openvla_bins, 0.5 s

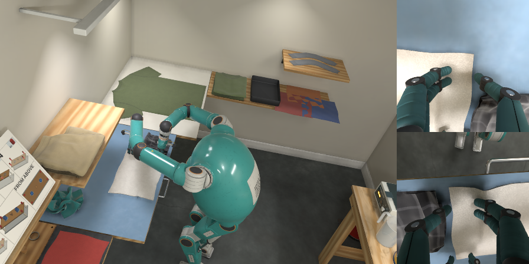R -238 153 2132, -21 79 58, -13 56 -82, 41, tips 0 -30 146, 12 28 146, -12 28 146. L -411 111 2148, -21 79 57, 14 -55 82, 41, tips 0 29 146, 12 -29 147, -12 -28 147. Base. Camera 2351, 13 -75 -64

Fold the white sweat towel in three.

128 134 130 128 128 128 83 128 128 128 128 128 128 128 128 128 126 133 132 130 128 128 83 128 128 128 128 128 128 128 128 128 128 128 128
